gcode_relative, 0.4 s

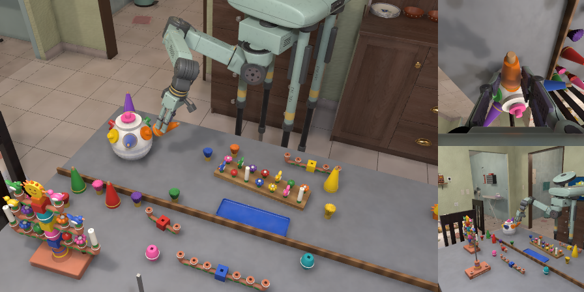R 688 -79 181, 23 -25 -94, 96 21 18, 40. Base. Camera 1468 773 1085, -60 -45 -66, -63 78 3

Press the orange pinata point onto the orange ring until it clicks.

G91 G1 X8.4 Y-18.2 Z-10.0 A0.4 B-1.4 C-0.3 S36.7
